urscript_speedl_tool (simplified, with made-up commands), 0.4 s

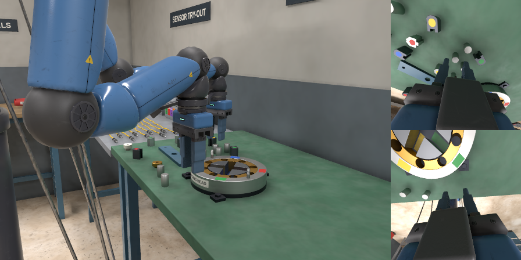R -6 242 697, 1 100 -1, 55 -1 -84, 35. L 70 264 1058, 0 100 0, 79 0 -61, 34. Base. Camera 1188, 0 23 97, 100 0 0

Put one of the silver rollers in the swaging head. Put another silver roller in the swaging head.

right: speedl(in_tool([-0.043, -0.213, 0.038, -0.01, 0.00, 0.00]), a=5)
right: rq_move(161)
left: speedl(in_tool([0.001, -0.001, 0.002, 0.00, 0.00, 0.00]), a=5)
left: rq_move(163)
set_base([0.000, 0.000, 0.000])
